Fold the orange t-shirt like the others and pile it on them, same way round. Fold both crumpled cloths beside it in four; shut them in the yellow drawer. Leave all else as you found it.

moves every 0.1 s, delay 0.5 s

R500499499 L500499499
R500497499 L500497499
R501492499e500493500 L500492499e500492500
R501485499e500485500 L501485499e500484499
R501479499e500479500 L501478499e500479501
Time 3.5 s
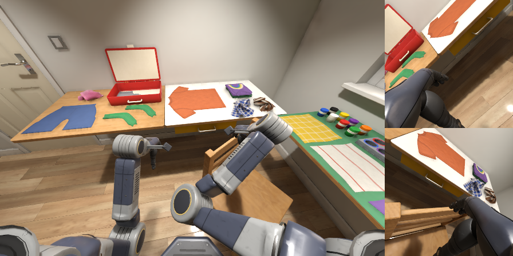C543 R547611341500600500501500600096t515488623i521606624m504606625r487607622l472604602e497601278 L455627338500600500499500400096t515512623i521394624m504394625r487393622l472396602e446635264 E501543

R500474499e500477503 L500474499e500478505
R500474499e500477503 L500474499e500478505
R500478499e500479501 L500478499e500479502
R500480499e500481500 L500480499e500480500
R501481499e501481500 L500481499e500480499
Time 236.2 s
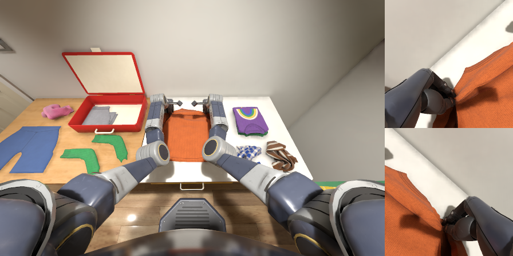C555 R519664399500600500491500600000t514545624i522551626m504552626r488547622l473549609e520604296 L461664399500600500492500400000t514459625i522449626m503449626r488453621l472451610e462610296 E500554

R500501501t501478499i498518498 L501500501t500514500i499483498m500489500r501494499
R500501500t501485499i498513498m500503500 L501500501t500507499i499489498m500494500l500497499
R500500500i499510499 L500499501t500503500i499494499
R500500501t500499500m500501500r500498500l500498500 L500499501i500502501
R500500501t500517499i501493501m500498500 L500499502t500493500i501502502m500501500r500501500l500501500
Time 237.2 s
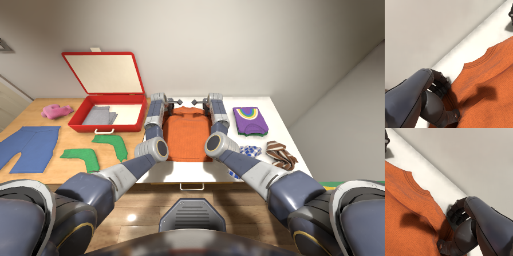C555 R520665402500600500491500600050t516512623i520581624m504573625r488572622l473575609e522601299 L461665402500600500492500400045t515483624i520421624m504425625r488427621l472425609e461607298 E500554

Rt498491505i500499501r500493500l500493500 Lt499508504i500498501m500502501r500506500l500506500
Rt498490505i500500501m500499501r500495500l500495500 Lt499509504r500505500l500505500
Rt499492504i500501501m500500501r500496500l500496500 Lt499507503i500498501r500504500l500504500
Rt500493502i500502501 Lt499506502
Rt500495502m500500501r500498500l500498500 Li500498501m500500501
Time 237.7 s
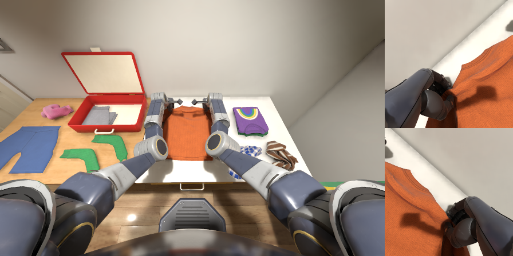C555 R520665402500600500491500600000t517548617i521564623m504563623r488568622l473570609e523601299 L461665402500600500492500400005t517454618i521434624m504433624r488429621l472427609e461607299 E500554

Rt500495502r500498500 Lt500503501l500501500
Lt500503501
R500497499l500499500 L500496499r500501500
R501493499m500499500r500499500 L500492499m500501500l500501500
R501490499t500498500l500499500 L500490499
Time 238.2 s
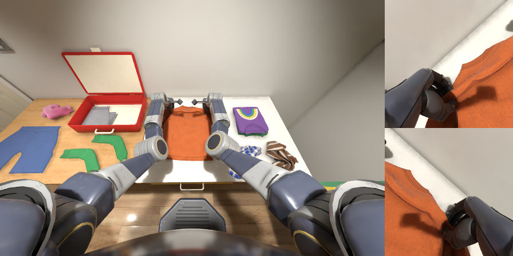C555 R520665402500600500491500600011t516538622i521564624m504563624r488561622l473563609e523601299 L461665402500600500492500400016t515464623i521431625m504435624r488436621l472434609e461607299 E500554

R501489498t499495501i500501501m500503501r500505500l499504500 L499489498t500510501i500498500m500494500r500491500l500491500
R502488498t500488501i500508501m500511501r500512500l499513500 L498488498t500512501i500497500m500492500r500489500l500489500
R503487498t500489500m500511500r500511500l499513500 L498488498
R505486497501497500500r500510500l500510500 L497487497501503500500t500505500
R507486496502494501500 L494487496502506499500
R511486492503493501500i500501500 L491487493503507499500
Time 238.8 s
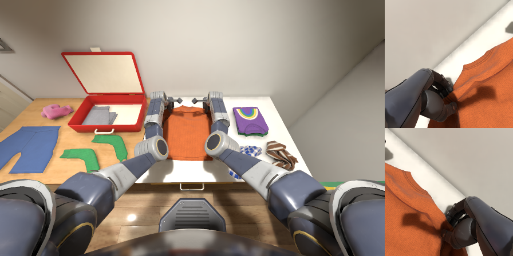C555 R520663402500600500491500600015t515533624i521565625m504562625r488559622l473561609e522601299 L461662402500600500492500400020t515468624i521430626m504435625r488437621l472435609e461606299 E500554

R514485490503492501500 L488485490503508499500
R518485487503492501500 L485485486503508499500
R523483485503493501500e500505495 L481485485503507499500
R527483482502493501500 L479486482503507499500
R530482480502492501500 L476484481503508499500
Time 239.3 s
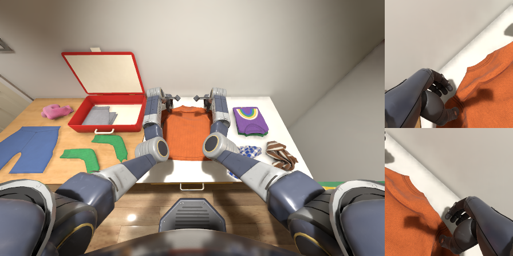C555 R522656401499600501487499599036t515521624i521572626m504573625r487573622l472575609e520601298 L459656401501600501487502401037t515479625i521427626m504427625r488426621l472424609e462607298 E500554

R533482478503492501500 L473484478503508499500
R535481477503493501500 L472483477502507499500
R538480475502493501500 L470483475502507499500e491503499
R539480475502492501500 L469483475503508499500
R527486483502495500500 L479488482502505500500
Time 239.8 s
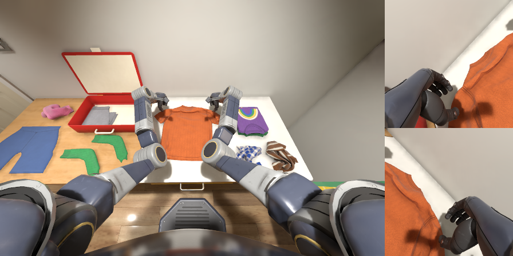C555 R533648395497600507473492596037t515521624i521573626m504573625r487574622l472575609e520606294 L450648395503600508473508404037t515479625i521427626m504427625r488426621l472424609e459613293 E500554

R510494493
hold
hold
hold
hold
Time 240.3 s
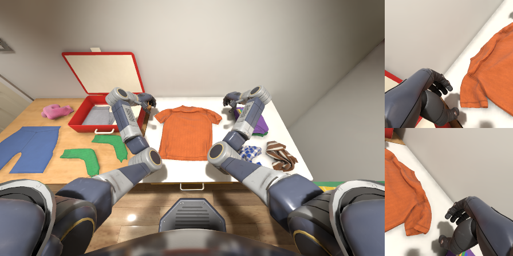C555 R552637383494599512460487591037t515521624i521573626m504573625r487574622l472575609e526609294 L434639383506599513460514410037t515479625i521427626m504427625r488426621l472424609e454616291 E500554

hold
R500499499 L500499499
hold
hold
hold
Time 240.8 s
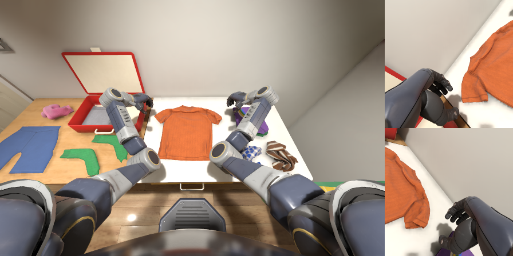C555 R555636381495599513459486590037t515521624i521573626m504573625r487574622l472575609e527609294 L432638381506599513458514410037t515479625i521427626m504427625r488426621l472424609e453616291 E500554

Le493502499
L500499499e484506495
Le479507493
R500499499 Le478506493
Le479505494
Le479504494
Le479502494
Le479501495
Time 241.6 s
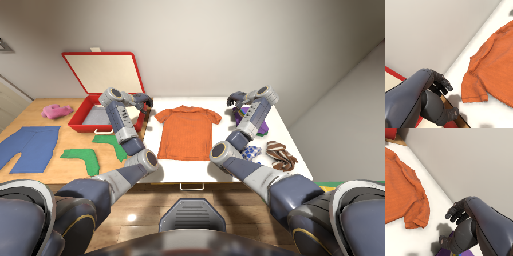C555 R554636381494599513459486590037t515521624i521573626m504573625r487574622l472575609e527609294 L432638381506599513458514410037t515479625i521427626m504427625r488426621l472424609e450618290 E500554

Le479500495
Le479500495
Le479498496
Le479497496
Le479496496
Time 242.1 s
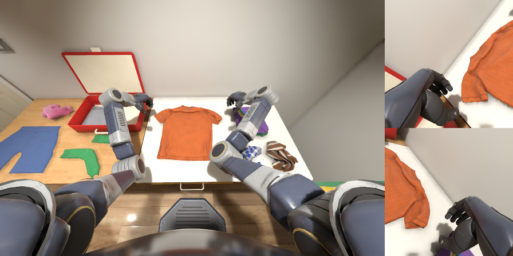C555 R555636381494599513459486590037t515521624i521573626m504573625r487574622l472575609e527609294 L432638381506599513458514410037t515479625i521427626m504427625r488426621l472424609e438621285 E500554

Le478495497
Le478494497
Rt500501500i500497499m500499500r500498500l500498500 Lt500497500i500502500m500502500r500501500l500502500e478493497
R494499490t500505500i500494499m500496500r500495500l500495500e493502495 L502501499500496500500t500494500i500505500m500505500r500504500l500505500
R485499477499501500500i500495500r500495500e485509483 L503503501499490500500i500505500
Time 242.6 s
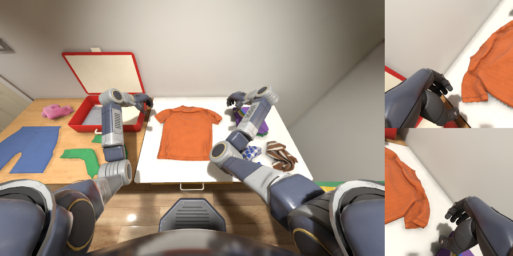C555 R555636381495599513459486590037t515521624i521573626m504573625r487574622l472575609e527609294 L432638381506599513459514410037t515479625i521427626m504427625r488426621l472424609e427621282 E500554

R479500470499502500500m500496500r500496500l500496500e483514474 L505505501499486500500t500494499i500503499m500501500r500505500l500504500
R477501469499502500500t500504499i500499500m500499500e484515471 L504505501499484500500t500499500i500501500m500501500r500500501l500501500
R475501470t500499500 L504506501498484500500m500501500r500502500l500501500
R475501471499502500500t500502500i500497500m500499500 L504505502499485500500r500501500e505501501
R474502472499502500500t500509498i500494499m500497499 L504504502499485500500
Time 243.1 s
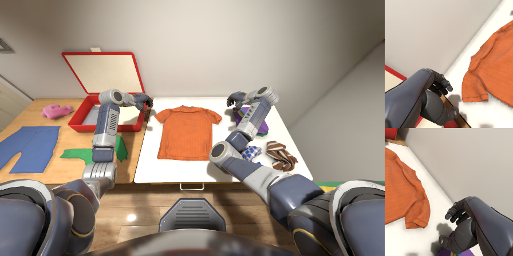C555 R553636380494599513459486590034t515522624i521570625m504572625r487572622l472574609e526610293 L432638381505599513461514409033t515477625i521429626m504429625r488427621l472426609e417618280 E500554

R473502473499502500500t501516496i500491498m500496499 L504505501498485501500
R472502475499502500500t500498500i500503500m500500501 L504505500498485501500
R472502475t499492502m500501501 L503505501499485500500
R472503476499501500500t499489503e499508470 L503504501499485500500
R471503477499502500500 L503504500498485500500
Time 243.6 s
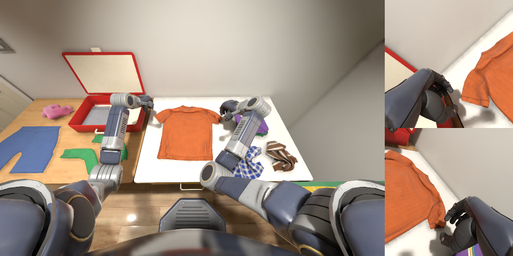C555 R541636364495599511462488592027t515526624i521567625m504569625r488568622l472570609e518618276 L434642383503599511488511401026t515473624i521432626m504432625r488432621l472430609e421621279 E500554

R468503478498502500500 L502503501498488500500
R467503478498503499500 L502503501499491500500
R464504479499503499500 L502503500499494500500
R460504479499503500500e503502478 L502503500499495500500
R458505479499503500500e498500481 L502503500499494500500
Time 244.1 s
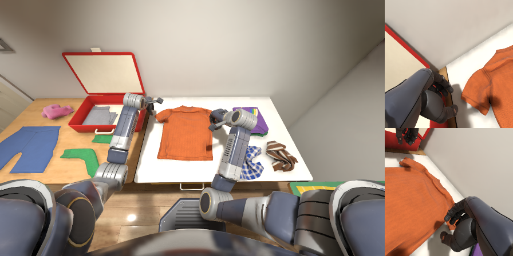C555 R525638350496599511465489593025t515528624i521567625m504567625r488568622l472570609e517625257 L436645384500600508516508402026t515474625i521432626m504433625r488432621l472430609e425621281 E500554

R457506480499503500500e496498484 L502502500498494499500
R458507482498503500500 L502502501498495499500
R458506483499503500500e498498494 L502502501499495500500
R460507484499503500500e504501500 L502503500499494500500
R463507486499503500500e501500503 L502503500499494500500
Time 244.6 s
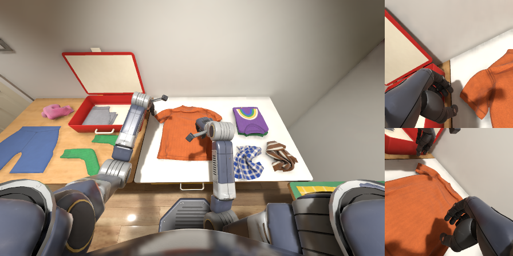C555 R506640339498600509470491595026t515526624i521568625m504567625r488568622l472570609e520628243 L437647384499600505533505406026t515474625i521432626m504433625r488432621l472430609e428620283 E500554

R467508488499503500500e497499504 L502503500499494499500
R470508490499503500500e495499504 L502503500499494499500
R475508492499503500500 L502504500499495500500
R478508493498503500500 L502505500499496500500
R480508493498503501500 L502505500500497500500
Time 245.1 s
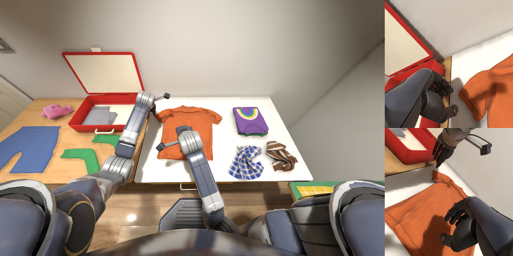C555 R484643330499600507475493597026t515526624i521568625m504567625r488568622l472570609e520628237 L437649385499600502542503409026t515474625i521432626m504433625r488432621l472430609e430619286 E500554

R482509494499503500500 L502505501500497500500
R483510495499503500500 L503507501500496500500
R484511495499503500500 L503507500500496500500
R485511496499503500500 L503507500500497500500
R487511497499503500500 L503508501500497501500
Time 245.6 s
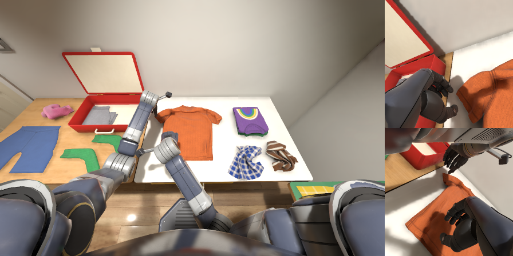C555 R468648325500600505481495598026t515526624i521568625m504567625r488568622l472570609e517626238 L438651385500600500551500414026t515474625i521432626m504433625r488432621l472430609e431618288 E500554

R490512498499503500500 L503508501501496501500
R492512498499503500500 L503508500501496500500
R495508499 L502506500
R499503499 L501501500500499500500
R501500499 L501499499
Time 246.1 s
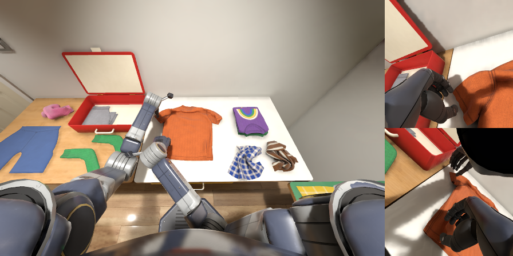C555 R457654322500600502487498599026t515526624i521568625m504567625r488568622l472570609e512623238 L439656386501600500557499418026t515474625i521432626m504433625r488432621l472430609e433617289 E500554

hold
hold
hold
hold
R502500499500501500500
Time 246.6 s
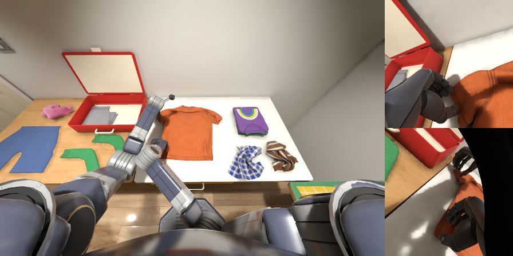C555 R453659322500600500491500600026t515526624i521568625m504567625r488568622l472570609e510622239 L440659387500600500562500421026t515474625i521432626m504433625r488432621l472430609e434617290 E500554

L502498499
hold
L501499499
hold
R501500500 L501500499
R500503501 L501503500
R500506502 L502506501
R500506503 L503506501e498497503
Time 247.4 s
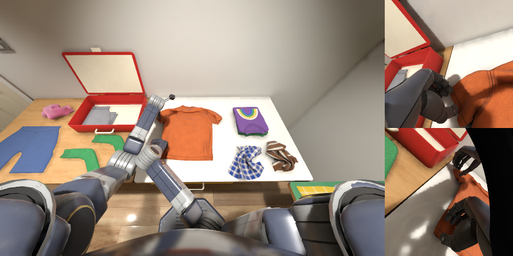C555 R453659321500600500492500600026t515526624i521568625m504567625r488568622l472570609e510622239 L440659387500600500562500421026t515474625i521432626m504433625r488432621l472430609e435617290 E500554

R500506502 L503505500e496497503
R500505501 L501505499
R501504500 L501504499
R501503500 L501503499
R501503500 L501502499
R501502499 L501502499
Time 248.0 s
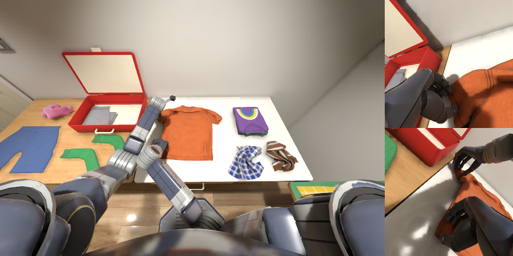C555 R453662323500600500492500600026t515526624i521568625m504567625r488568622l472570609e509622240 L441662387500600500562500421026t515474625i521432626m504433625r488432621l472430609e434617290 E500554

R500502499 L501502499
R500501499 L500501499
R501501499 L500501499i500501500
hold
Rt501500500 L501501499
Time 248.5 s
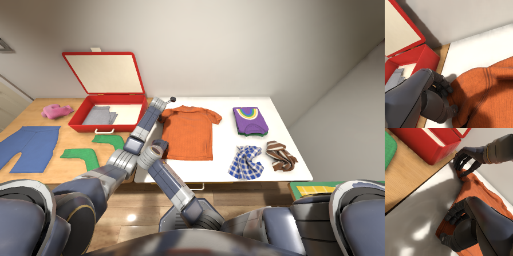C555 R453664323500600500492500600026t515526624i521568625m504567625r488568622l472570609e510622240 L441664387500600500562500421026t515474625i521432626m504433625r488432621l472430609e434617290 E500554

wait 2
R501501500t501505500i500496500m500495500r500495500l500495500 Lt500494500i500506500m500504501r500505500l500505500
R501501501 L500501499m500504500
R501501501t500505500i500496500m500495500r500495500l500495500 Li500506500m500505500r500505500l500505500
R500501501t500504500i500496500m500495500r500494500l500495500 Lt500495500i500506500m500505500r500505500l500505500
R500501501t500504500i500496500m500495500r500495500l500495500 L500501499t500495500i500506500m500505500r500505500l500505500
R501501501t500505500i500496500m500495500r500494500l500495500 Lt500495500i500507500m500505500r500505500l500505500
R501501501t500505500i500496500m500495500r500494500l500494500 L500502500t500494500i500507500m500505500r500505500l500505500
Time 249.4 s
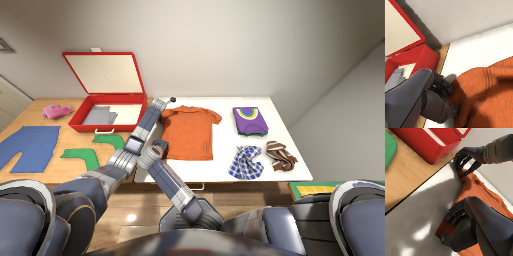C555 R452665324500600500492500600025t515527624i521567625m504567625r488567622l472569609e510622241 L441665388500600501562500421024t515473625i521434626m504434625r488433621l472431609e434617291 E500554

R501501501t500505500i500496500m500495500r500494500l500495500 Lt500494499i500507499m500505500r500505500l500505500
R501501501t500505500i500495500m500495500r500494500l500494500 Lt500494500i500508499m500505500r500505500l500506500
R501501501t500506500i500495500m500494500r500494500l500494500 Lt500494500i500507498m500505500r500505500l500506500
Rt500506500i500495500m500494500r500494500l500494500 Lt500493500m500505500r500505500l500506500
Rt501507500i500494500m500494500 Lt500497499i500502500m500506500r500505500l500505500
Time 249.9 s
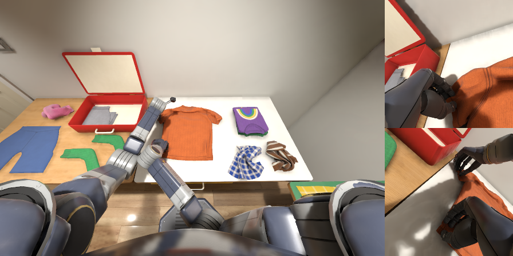C555 R452665325500600500492500600012t515533625i521560625m504558625r487558622l472560609e509622241 L441665388500600501562501421008t515465625i521443626m504442625r488441622l472439609e434617291 E500554

Rt501505499i500494499m500494499 Lt500496498i499503499m500504499r500504500
Rt501504498i500492498m500497498 Lt502480493i499511496m500505497r500503500
Rt502520493i499489496m501493496l500499500 Lt504465485i498517492m501508495
Rt504534486i498483493m501490495 Lt506455477i497522489m501510494
Rt506545477i497478489m501487493
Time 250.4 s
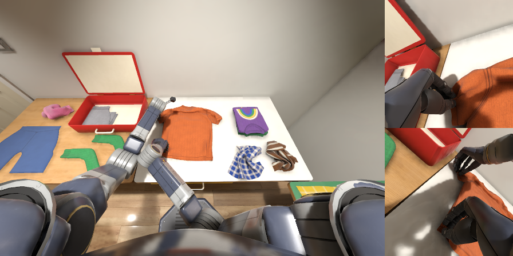C555 R452664325500600500492500600001t514538625i521555626m504552626r487549622l472552610e509622242 L441665389500600501562501421000t515462626i522448626m504447626r488449622l472448609e434616291 E500554

L500502499
Ri495480490
R501502500
Rt506540478
R502501499499500501500 L501499499499501500500
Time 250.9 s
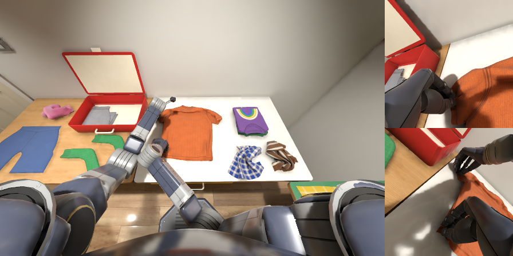C555 R452664325500600500492500600000t515537626i523552626m504551627r487547622l472549609e509622242 L441665388500600501562500421000t515460626i522448626m504449626r488453622l472451609e434616291 E500554

R503498499499500502500 L504494499499503501500
R504496499500500503500 L506490499499504502500t505459478
R505494499500500504500 L507487499499504502500
R505492499500500504500 L507486499499505502500
R504492499500500504500e502500496 L507486499499505502500
R504493499500500504500 L506486499499504502500
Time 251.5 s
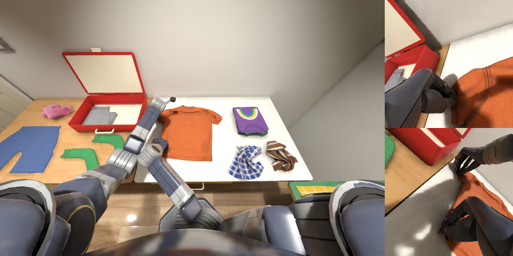C555 R452664325499600500492500600000t514541625i522551626m506551627r487547622l472549609e509622242 L441664388500600500561500421000t515459625i522447626m504449626r488453622l472451609e434616291 E500554

R504493499500500504500 L506487499499504502500
R504493499500500503500 L507487499499505502500
R504493499499500503500 L507487499498505502500
R504495499499500503500 L506489499499504502500
R503497499500500502500
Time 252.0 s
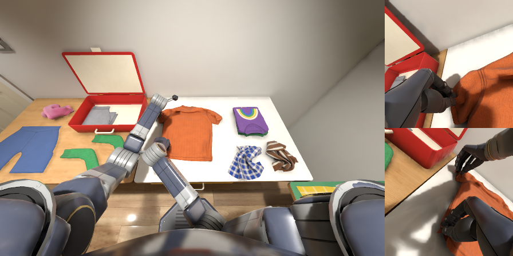C555 R454661325493600499492500600000t514541625i522551626m506551627r487547622l472549609e511623240 L444659388497600498554500416000t515459625i522447626m504449625r488453622l472451609e434615292 E500554

hold
hold
hold
hold
hold
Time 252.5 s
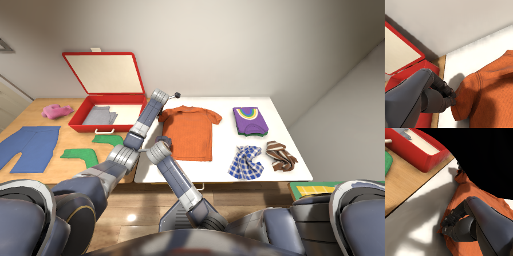C555 R455658325487599498492501600000t514541625i522551626m506551627r487547622l472549609e513624239 L446652388493600496547500412000t515459625i522447626m504449625r488453622l472451609e434614293 E500554

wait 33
R505497499500500503500 L509493499500506501500
R509495499500500505500 L518487499499511503500
R511495499499500506500 L522485499499513504500
R511495499499500507500 L522487499499513503500
R510495499500500507500 L520490499499513503500
R510496498500500506500 L521492499500513503500
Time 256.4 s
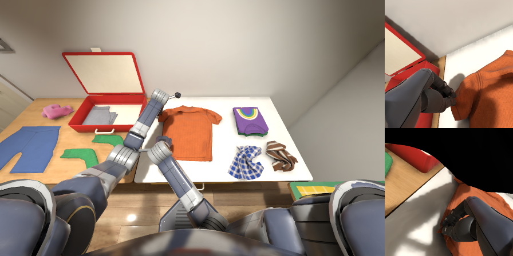C555 R456658325486599498492500600000t514541625i522551626m506551627r487547622l472549609e513624239 L447652388492600496546500411000t515459625i522447626m504449625r488453622l472451609e434614293 E500554

R510497498499500506500e517508503 L521494499500512503500
R510498499499500507500e519508504 L521495499499512503500
R511499499499500507500 L521496499499513503500
R511499498499500506500 L521497499500513503500
R510500498500500507500 L522500498500512503500
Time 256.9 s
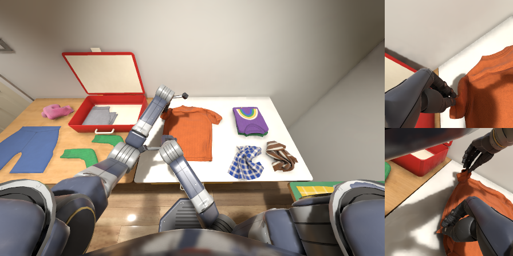C555 R460655325474596498492500600000t514541625i522551626m506552627r487547622l472549609e520628238 L457646388485599497523501403000t515459625i522447626m504449625r488453622l472451609e435613295 E500554

R509500499500501508500 L522502498500512503500
R510501499499501507500m499485492e524505503 L522504498501511503500e503497503
R510502498499501507500 L522506499501511503500
R511503498500501507500 L522509499501511503500
R510502498500501508500 L522510498501512503500
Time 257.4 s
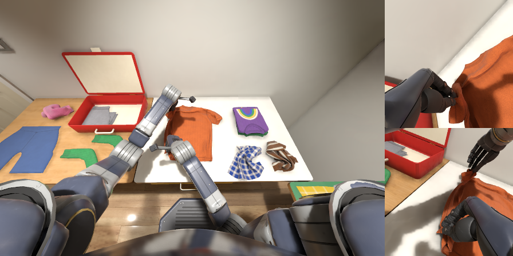C555 R465654324464593496492501600000t514541625i522551626m506552627r487547622l472549609e529631238 L467644388480598500502500400000t515458625i523447626m504449625r488453622l472451609e437611297 E500554

R509503498500501508500 L521511498501512503500
R509504498499502507500 L519511499501511503500
R509505498499503508500 L518513498501510503500
R509506498500503508500 L516515498501509502500
R509507497500503508500 L516518498501509502500
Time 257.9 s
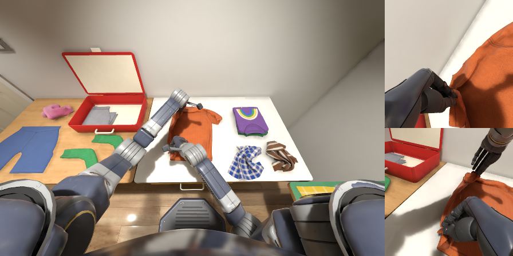C555 R470655324450586497493500600000t513542625i522551626m503551627r487547622l472549609e543634239 L481648388474596507478501403000t515458625i523447626m504449625r488453622l472451609e440611298 E500554

R508507497500503507500 L514518499501509502500
R505505498500502505500 L508511499
L502503498
hold
hold
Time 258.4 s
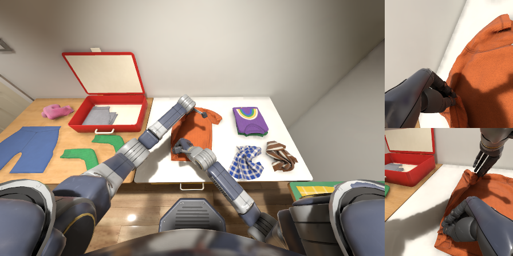C555 R474658324437578498498500600000t513542625i522551626m503551627r487547622l472549609e557634239 L490655388470595514459500409000t515458625i523447626m504449625r488453622l472451609e443611298 E500554

hold
hold
L500500500
hold
L499499499500501500500
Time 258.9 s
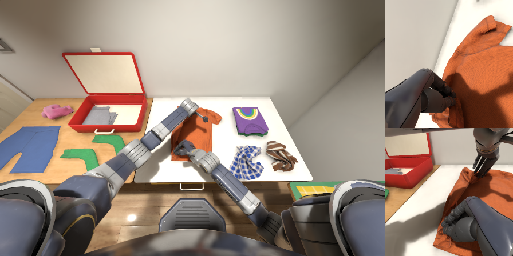C555 R476659323433574500500500600000t513542625i522551626m503551627r487547622l472549609e564633240 L493659388470594516453500411000t515458625i523447626m504449625r488453622l472451609e445611297 E500554

hold
hold
hold
hold
Rt506535482i497482491m502488493r500502500l500502500 Lt505465481i496521490m501508495r500498500l500498500
Rt504515492i499499498m501501497r500508500l499508501 Lt502485492i498506496m500497498r499489501l499493501
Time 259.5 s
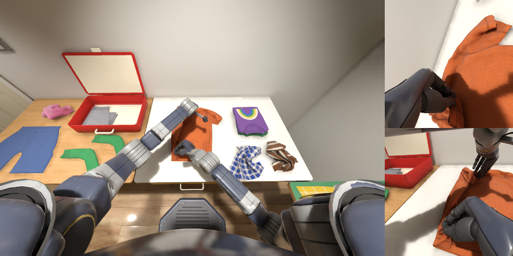C555 R476659323433574500500500600000t513542625i522551626m503551627r487547622l472549609e564633240 L493659388470594516453500412000t515458625i523447626m504449625r488453622l472451609e445611297 E500554

Rt502491499i499513500m501511499r499517500l499519501 Lt500510499i499489500m500488500r499480500l499482501
Rt502481500i499518500m502515499r498520501l500519500 Lt500519500i499484500m499483500r500483500l499480500
Rt502476501i499518499m502514499r501513500l500512499 Lt501522500i498482499m500484500r501491499l501484499
Rt500485501i500510500m501511500r501509499l501506499 Lt500514500i499489499m500490500r501493500l501492499
Rt500495500i500503500m501505500l501504499 Lt500504500i499497499m500497500r500495500
Rt500501500r500503500
Rl500502500
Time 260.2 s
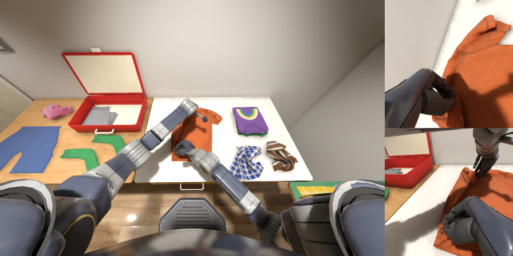C555 R476659323433574500500500600001t514542623i522558626m503558626r487558622l471561611e564633240 L493659388470594516453500412002t515459623i522443626m504442625r487440622l471439611e444611297 E500554

Rt500501500i500499500
R500499499
hold
L501499499
R500499499
